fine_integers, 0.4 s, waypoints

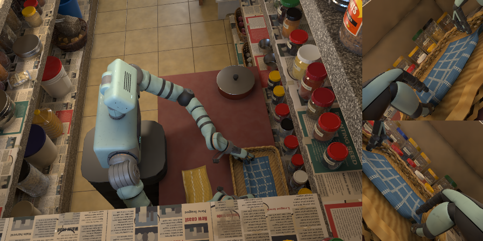R 562 -298 836, 31 4 -95, 94 12 31, 28, tips 11 22 105, 17 54 108, 4 71 106. L 564 -95 838, 30 -9 -95, -92 26 -31, 30, tips 11 -22 105, 18 -58 108, 4 -70 106. Base. Camera 373 -712 2270, -6 52 -85, 99 -6 -11
56236,-29755,83643,19242,21848,3559,2814,1114,2183,10469,1714,5389,10807,376,7125,10564,56440,-9487,83795,-17680,23364,-3724,2974,1107,-2208,10458,1777,-5842,10820,357,-7042,10566,0,0,0

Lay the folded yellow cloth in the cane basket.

55409,-26703,88643,19245,21846,3558,2198,1291,2180,10470,1814,5589,10606,375,5683,10536,54615,-6377,89795,-19210,22796,-2717,2251,1285,-2207,10458,1756,-5642,10553,358,-5672,10573,2,-6,0
